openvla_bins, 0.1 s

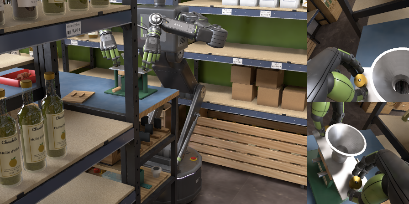R -176 -190 2005, 20 91 36, 17 32 -93, 29, tips 15 25 124, 24 69 125, 6 69 125, -10 41 65, -21 39 59. L -37 -164 1929, -19 93 31, -3 -33 94, 28, tips 15 -25 124, 24 -68 125, 6 -68 125, -10 -40 66, -21 -39 60. Base. Camera 607, -1 -95 -32

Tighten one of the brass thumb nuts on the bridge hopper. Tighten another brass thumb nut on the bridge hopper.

128 128 128 128 128 128 75 128 128 128 128 128 128 128 128 128 128 128 128 128 128 128 128 128 128 128 128 128 74 128 128 128 128 128 128 128 128 128 128 128 128 128 128 128 128 128 128
